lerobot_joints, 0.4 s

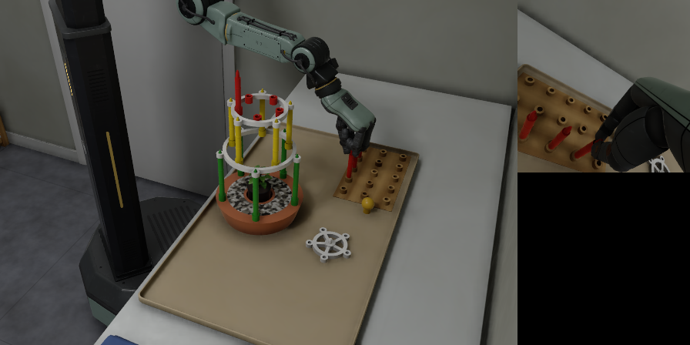R joints 61 21 67 1 -50 -3, 411 -549 110, 0 -1 -100, 52 -86 1, 0, tips 20 44 148, 22 66 151, 8 52 85, -14 49 75. Torso joints 825. Base. Camera -276 -1494 907, 33 72 -60, 91 -41 0
{"j1.pos": 61.0, "j2.pos": 20.5, "j3.pos": 66.8, "j4.pos": 1.4, "j5.pos": -50.1, "j6.pos": -2.7, "grip.pos": 0, "thumb_x.pos": 19.5, "thumb_y.pos": 44.3, "thumb_z.pos": 148.5, "index_x.pos": 21.8, "index_y.pos": 65.8, "index_z.pos": 150.8, "middle_x.pos": 7.9, "middle_y.pos": 52.0, "middle_z.pos": 84.7, "ring_x.pos": -13.7, "ring_y.pos": 48.7, "ring_z.pos": 74.5, "t1.pos": 825.1, "forward.pos": 0.0, "left.pos": 0.0, "turn_left.pos": 0.0}

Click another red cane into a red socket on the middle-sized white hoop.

{"j1.pos": 61.0, "j2.pos": 20.0, "j3.pos": 72.1, "j4.pos": 1.3, "j5.pos": -54.8, "j6.pos": -2.5, "grip.pos": 0, "thumb_x.pos": 20.6, "thumb_y.pos": 51.9, "thumb_z.pos": 146.3, "index_x.pos": 23.0, "index_y.pos": 56.8, "index_z.pos": 148.2, "middle_x.pos": 7.9, "middle_y.pos": 52.0, "middle_z.pos": 78.6, "ring_x.pos": -13.8, "ring_y.pos": 50.2, "ring_z.pos": 70.1, "t1.pos": 825.1, "forward.pos": 0.0, "left.pos": 0.0, "turn_left.pos": 0.0}
